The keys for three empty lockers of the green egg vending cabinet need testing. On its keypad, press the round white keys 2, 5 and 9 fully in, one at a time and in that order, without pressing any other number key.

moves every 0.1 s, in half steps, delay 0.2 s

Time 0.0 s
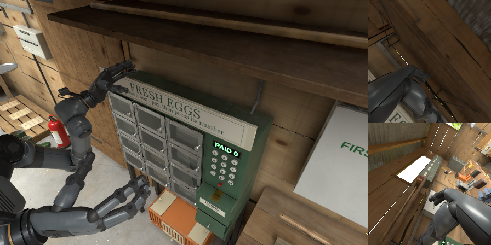C539 R470575314547485587588507453096t517487622i529606624m506607625r482607621e416630212 L455582417598483493498531405096t517513622i529394624m506393625r482393621e379681415

hold
Lt507496501i500497499m500499500
Lt537474501i501488494m500491498r500496499
Lt558444488i503473483m500475493r499487495
Lt551419468i504468476m500467487r497473485
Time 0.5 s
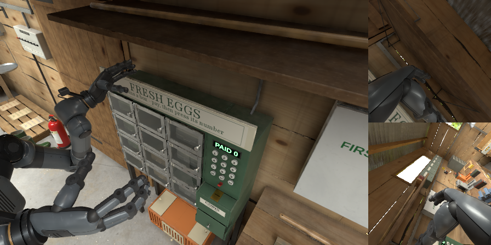C539 R470575314547485587588507453096t517487622i529606624m506607625r482607621e416630212 L455582417598483493498531405096t518512622i529394623m506393625r482393621e379681415

Lt512411454i503476481m500470484r497470480
Lt484434462m500479484
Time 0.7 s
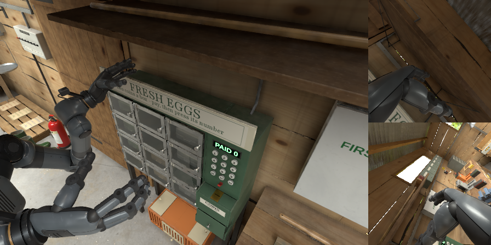C539 R470575314547485587588507453096t517487622i529606624m506607625r482607621e416630212 L456582417598483493498531405090t553490623i530384619m506383623r482388620e379681415

Lt481468481i501494494m500490491r499491492
Lt488491496m500499499r500497497
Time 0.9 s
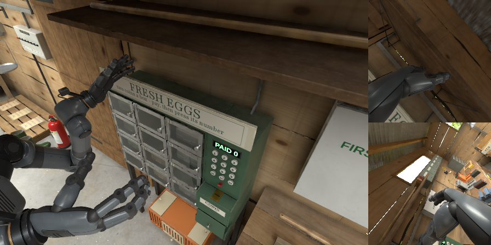C539 R470575314547485587588507454096t517487622i529606624m506607625r482607621e416630212 L456582417598483493498531405054t583432595i532365605m506360613r479368608e379681415

Lt496505508i499505505m500531518r501511509
Lt491511514i498513512m500585513r505554521
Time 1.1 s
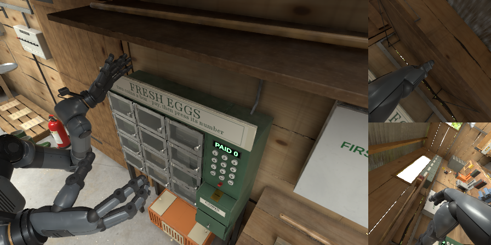C539 R470575314547485587588507454096t517487622i529606624m506607625r482607621e416630212 L455582417598483493498531405029t565401576i533362602m506350604r478359600e379681415

Lt482517516i497527519m500603471r509595497
Lt476517511i497523514m500574443r507588455
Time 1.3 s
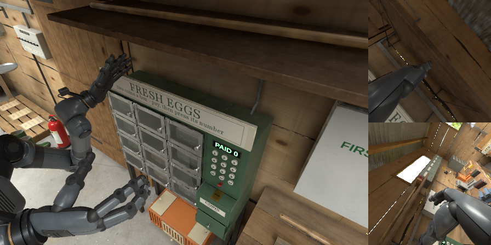C539 R470575314547485587588507454096t517487622i529606624m506607625r482607621e416630212 L455582417598483493498531405026t562401578i533361601m506357611r479360602e379681415

Lt482510505m500527449r503550443
Lt491505501i499506502
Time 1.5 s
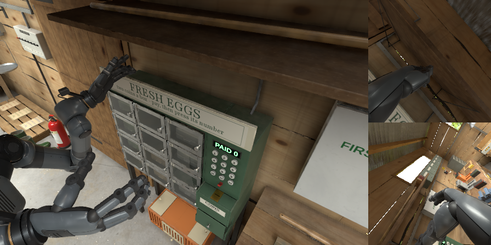C539 R470575314547485587588507453096t517487622i529606624m506607625r482607621e416630212 L456582417598483493498531405000t554410589i531374612m506433617r484414620e379681415

Lt497504502m500500493
Lt498502502r500500494
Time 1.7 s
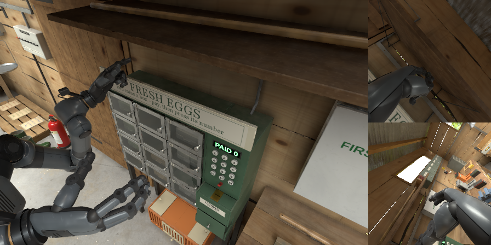C539 R470575314547485587588507453096t517487622i529606624m506607625r482607621e416630212 L456582417598483493498531405000t539419594i530388620m506460571r487463575e379681415

L508512497503500503500t499502502r500499496
L520530491509498508500t499501500r500499497
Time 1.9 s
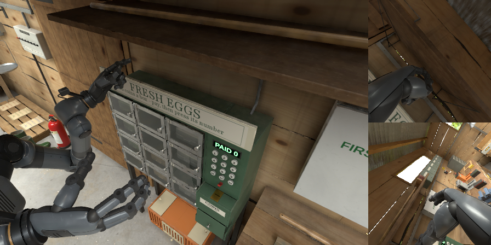C539 R470575314547485587588507453096t517487622i529606624m506607625r482607621e416630212 L455582417598483493498531405000t537421594i530389620m506460566r487463564e379681415

L532550484517496514500
L545566480523496520500e460512509
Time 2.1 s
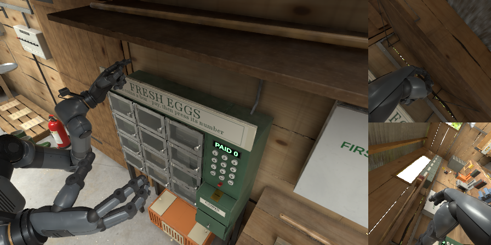C539 R470575314547485587588507453096t517487622i529606624m506607625r482607621e416630212 L456582417598484493498531405000t536422595i530390620m506460565r487463561e379682415

L551576477524496521500e461508512
L551580474524496521500e468506507
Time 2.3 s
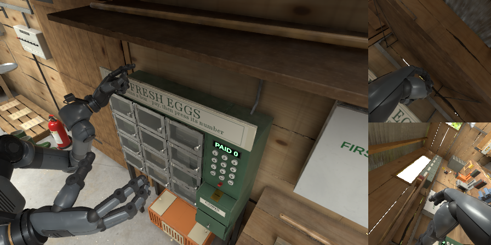C539 R470575314547485587588507453096t517487622i529606624m506607625r482607621e416630212 L460589415599490494498537407000t535423595i530390620m506460565r487462560e376683415

L549580473526496522500e476504507
L551578471526496522500e485500507
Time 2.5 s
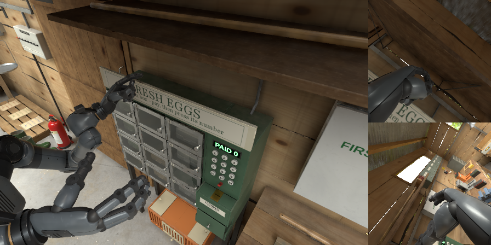C539 R470575314547485587588507453096t517487622i529606624m506607625r482607621e416630212 L465597413600499495496546411000t535423595i530390620m506460565r487462560e371684416

L551578471526496522500e492498506
L551580471526496522500e497496506
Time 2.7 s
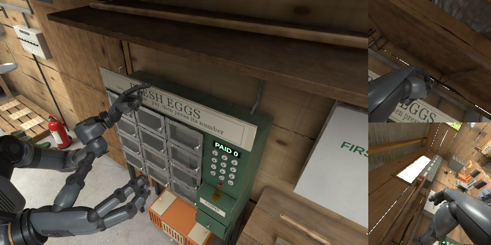C539 R470575314547485587588507453096t517487622i529606624m506607625r482607621e416630212 L471607410600508497494554416000t535423595i530390620m506460565r487462560e369684417

L551580471524496524500e504496504
L551580471524496524500e513496501
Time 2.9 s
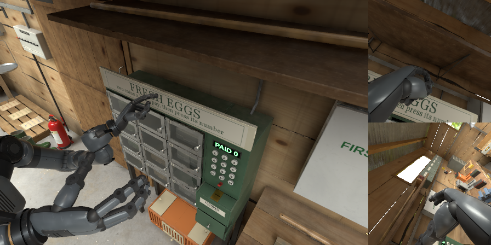C539 R470575314547485587588507453096t517487622i529606624m506607625r482607621e416630212 L475613407599514499491559420000t535423595i530390620m506460565r487462560e368684417

L552580473526496522500e517496500
L553580474526496522500e521494498
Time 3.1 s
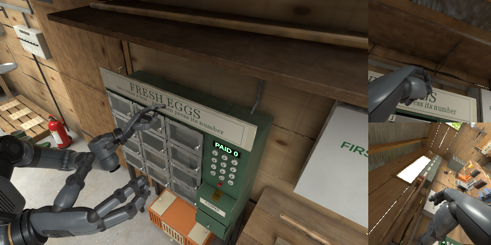C539 R470575314547485587588507453096t517487622i529606624m506607625r482607621e416630212 L482625404597524504486567428000t535423595i530390620m506460565r487462560e368684418

L552578475524496521500e525494494
L553580474524496521500e530496490
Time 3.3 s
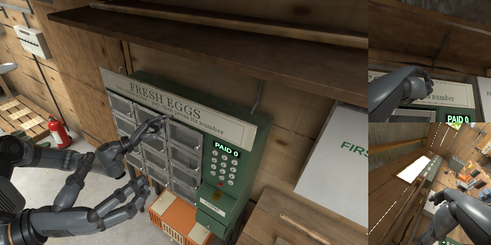C539 R470575314547485587588507453096t517487622i529606624m506607625r482607621e416630212 L488634401594532509481573434000t535423595i530390620m506460565r487462560e370683417

L555580475524496524500e535494487
L556578480524496524500
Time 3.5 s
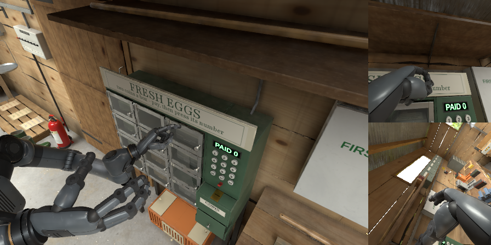C539 R470575314547485587588507453096t517487622i529606624m506607625r482607621e416630212 L494643398591539514476577441000t535423595i530390620m506460565r487462560e373683417

L558580481526496522500
L559578482524496521500
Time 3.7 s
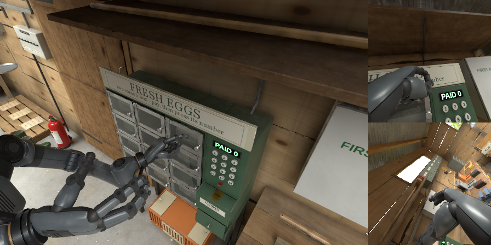C539 R470575314547485587588507453096t517487622i529606624m506607625r482607621e416630212 L500653396587545519470580448000t535423595i530390620m506460565r487462560e377682415

L561576487523496522500
L562576488523496522500
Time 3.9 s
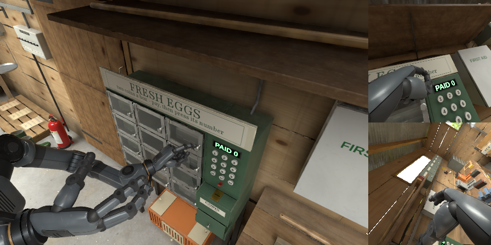C539 R470575314547485587588507453096t517487622i529606624m506607625r482607621e416630212 L506662394583550526464582456000t535423595i530390620m506460565r487462560e382682413

L554566491520498517500e544484478
L538548495514498511500
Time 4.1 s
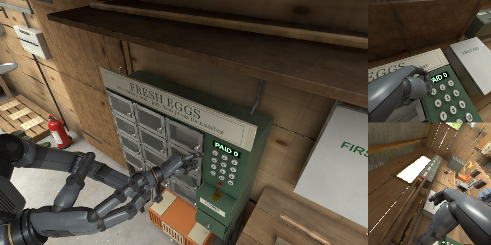C539 R470575314547485587588507453096t517487622i529606624m506607625r482607621e416630212 L511669393579553531460583461000t535423595i530390620m506460565r487462560e387681410

L521526498507500507500
L506508500501500504500
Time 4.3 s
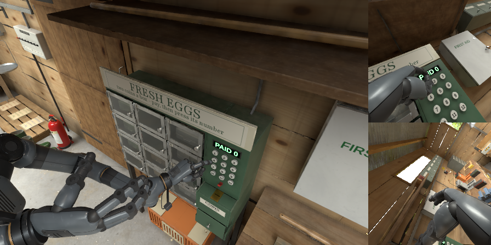C539 R470575314547485587588507453096t517487622i529606624m506607625r482607621e416630212 L519678392574556538453583469000t535423595i530390620m506460565r487462560e392679407

hold
hold
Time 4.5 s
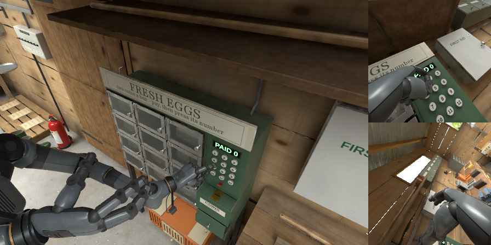C539 R470575314547485587588507453096t517487622i529606624m506607625r482607621e416630212 L521682391572557540451582471000t535423595i530390620m506460565r487462560e394678405

L501500501
L514500511
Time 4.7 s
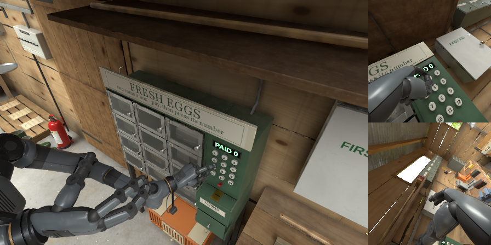C539 R470575314547485587588507453096t517487622i529606624m506607625r482607621e416630212 L522682392571557540450582472000t535423595i530390620m506460565r487462560e394678405

L527500521
L531500525
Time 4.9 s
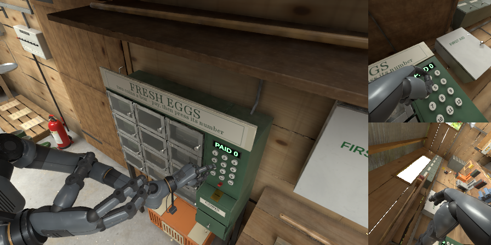C539 R470575314547485587588507454096t517487622i529606624m506607625r482607621e416630212 L522682392571558540450582472000t535423595i530390620m506460565r487462560e394678405

L530498527
L526498528
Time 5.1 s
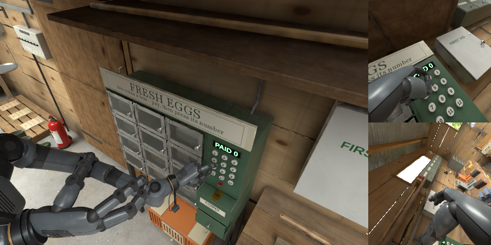C539 R470575314547485587588507453096t517487622i529606624m506607625r482607621e416630212 L525682394571558540450582472000t535423595i530390620m506460565r487462560e396677405

L524498529
L520500528
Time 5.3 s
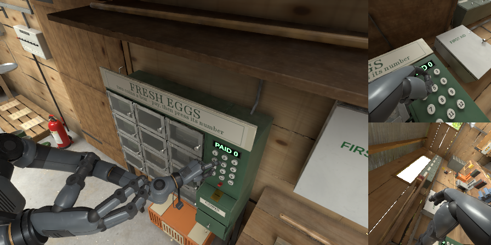C539 R470575314547485587588507453096t517487622i529606624m506607625r482607621e416630212 L527682396571558540450582471000t535423595i530390620m506460565r487462560e398675405

L517498522
L511500517
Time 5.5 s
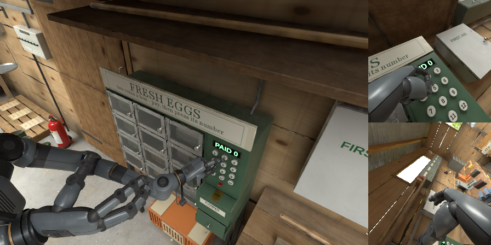C539 R470575314547485587588507453096t517487622i529606624m506607625r482607621e416630212 L531682400571558540450582471000t535423595i530390620m506460565r487462560e400673405

Li500499500
hold
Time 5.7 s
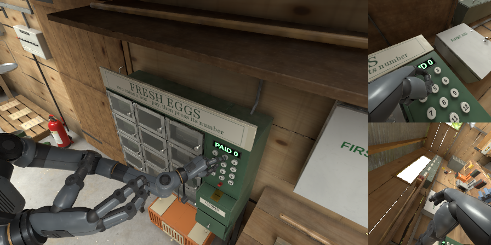C539 R469575314547485587588507453096t517487622i529606624m506607625r482607621e416630212 L532681401572557540450582472000t535423595i529392621m506460565r487462560e401672405

R506502508 L507506513i500497499
R506502508 L504506513i500496499
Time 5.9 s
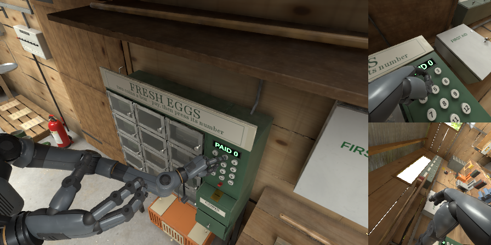C539 R469575313547485587588507453096t517487622i529606624m506607625r482607621e416630212 L532681401572556540451583473000t535423595i529393621m506460565r487462560e401672405

L494506500i500495499
L483508483
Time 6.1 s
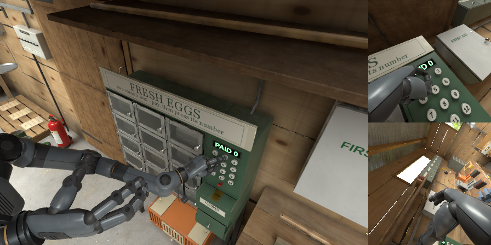C539 R469575313547485587588507453096t517487622i529606624m506607625r482607621e416630212 L532681401573556540451583473000t535423595i529394622m506460565r487462560e401672405

L477524475i500496499
L480540475i500499499
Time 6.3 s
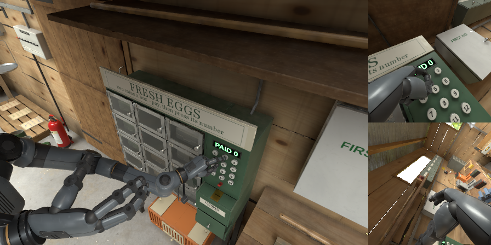C539 R470575313547485587588507454096t517487622i529606624m506607625r482607621e416630212 L532681401572556540451583473000t535423595i529391621m506460565r487462560e400673405

L491548486i500501500
L504546501i500502500
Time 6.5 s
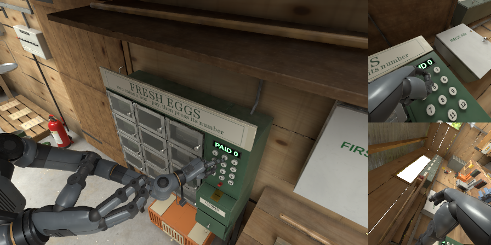C539 R470575314547485587588507454096t517487622i529606624m506607625r482607621e417630212 L530684399571557540450582472000t535423595i530388620m506460565r487462560e399675404

L514530514
L519512521
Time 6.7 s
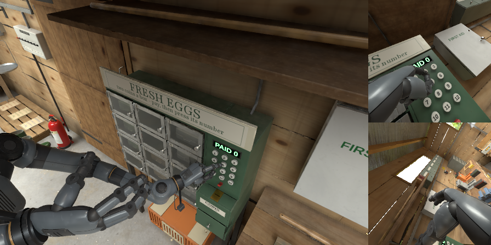C539 R470575314547485587588507454096t517487622i529606624m506607625r482607621e417630212 L528689398571557540450582472000t535423595i530389620m506460565r487462560e398676403

L519502524
L514498522
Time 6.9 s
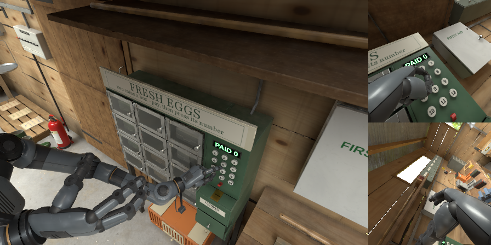C539 R470575313547485587588507453096t517487622i529606624m506607625r482607621e416630212 L530693399571557540450582472000t535423595i530390620m506460565r487462560e399675402

L507498515
Li500499500
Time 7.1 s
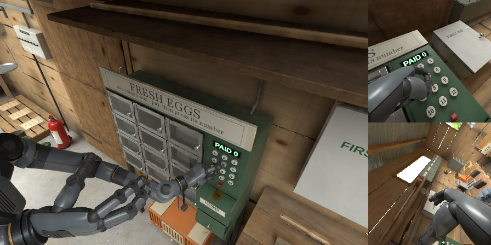C539 R470575314547485587588507453096t517487622i529606624m506607625r482607621e416630212 L532693401571557540450582472000t535423595i529391620m506460565r487462560e401674402

hold
Li500497499
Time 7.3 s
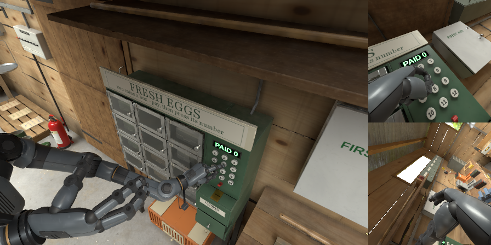C539 R469575313547485587588507453096t517487622i529606624m506607625r482607621e416630212 L532693401572557540450582473000t535423595i529393621m506460565r487462560e401673402

L503504511i500496499
L493504499i500495499
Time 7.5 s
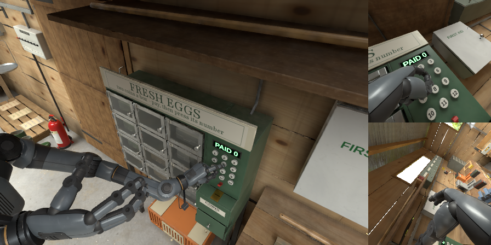C539 R469575313547485587588507453096t517487622i529606624m506607625r482607621e416630212 L532693401572557540450582473000t535423595i529393622m506460565r487462560e401673402

L486506483
L497522463i500496498
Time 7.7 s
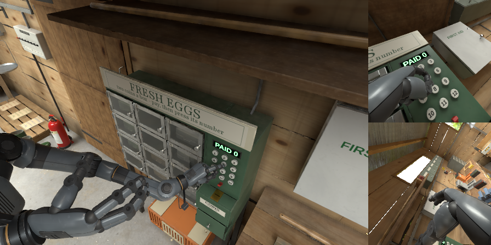C539 R469575313547485587588507453096t517487622i529606624m506607625r482607621e416630212 L532693401572556540451583473000t535423595i529393621m506460565r487462560e401673402

L514540449i500499499
L534550454i500501500
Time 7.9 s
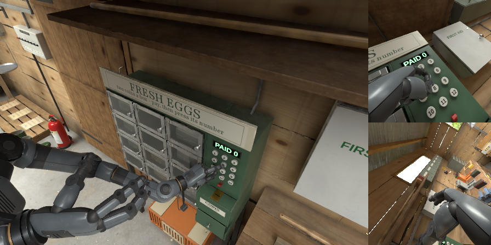C539 R470575314547485587588507454096t517487622i529606624m506607625r482607621e417630212 L531693401572557540450582472000t535423595i529390621m506460565r487462560e400675402

R501500496 L542548471
R503500497 L535528495
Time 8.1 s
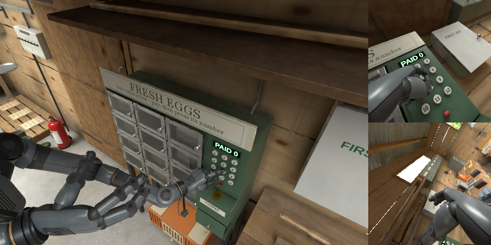C539 R470575315547485587588507454096t517487622i529606624m506607625r482607621e417630212 L532698395571557540450582471000t535423595i530388620m506460565r487462560e403675397

L524510518
L517502528
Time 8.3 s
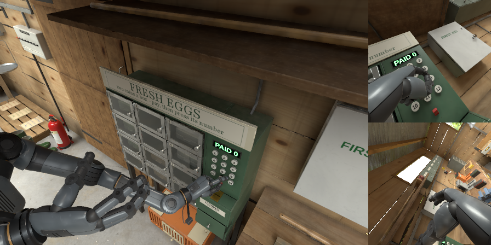C539 R470575314547485587588507453096t517487622i529606624m506607625r482607621e417630212 L537703391572557540451582472000t535423595i530389620m506460565r487462560e408671389

L512498525
L507498515
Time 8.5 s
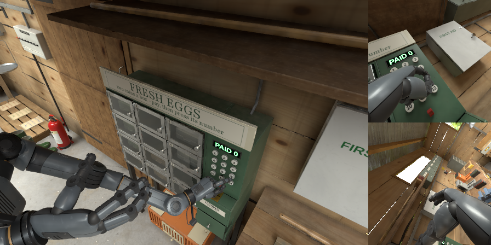C539 R470575313547485587588507453096t517487622i529606623m506607625r482607621e416630212 L540704393571557540450582472000t535423595i530389620m506460565r487462560e411668386

L504502513
hold
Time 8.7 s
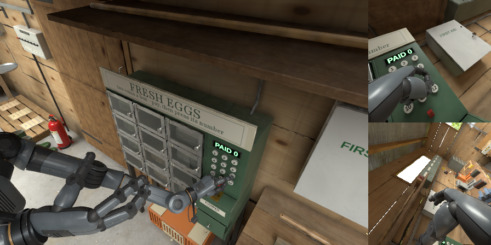C539 R470575314547485587588507453096t517487622i529606623m506607625r482607621e416630212 L541704394572557540450582472000t535423595i529391621m506460565r487462560e413666384

L504504510
L502504513i500497499
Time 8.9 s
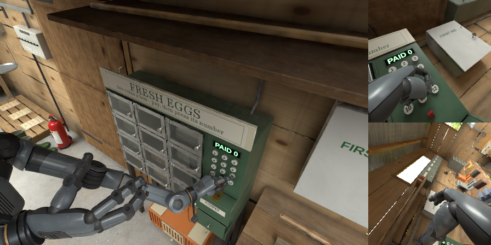C539 R469575313547485587588507453096t517487622i529606623m506607625r482607621e416630212 L541704395572556540451583473000t535423595i529392621m506460565r487462560e414666383

hold
hold
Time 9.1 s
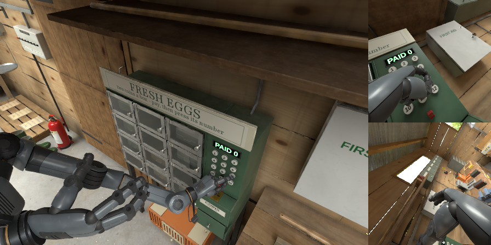C539 R470575313547485587588507454096t517487622i529606623m506607625r482607621e416630212 L542704395572556540451583473000t535423595i529391621m506460565r487462560e414666383

L489502492i500497499
L470502473
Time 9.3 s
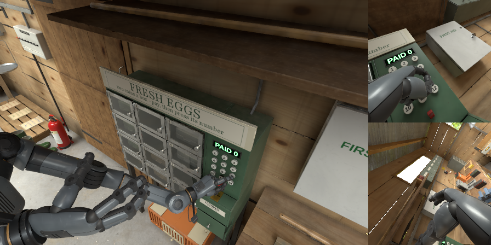C539 R470575314547485587588507454096t517487622i529606623m506607625r482607621e416630212 L541704395572556540451583473000t535423595i529391621m506460565r487462560e413666384

L443502464
L419498463i500501500
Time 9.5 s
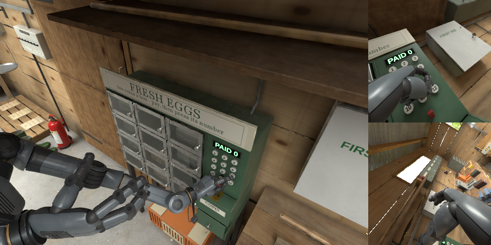C539 R470575313547485587588507454096t517487622i529606624m506607625r482607621e417630212 L541704394572557540450582473000t535423595i530390621m506460565r487462560e412667385

L408496463e428552550
L406496461e430542540
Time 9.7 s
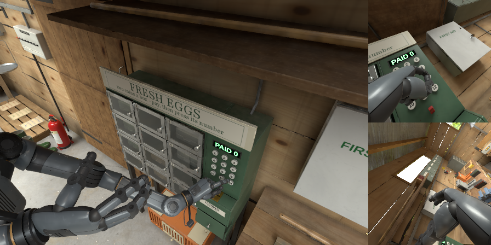C539 R470575314547485587588507454096t517487622i529606623m506607625r482607621e417630212 L535705390571558540450582472000t535423595i530388620m506460565r487462560e406673390

L422500465
L442502474
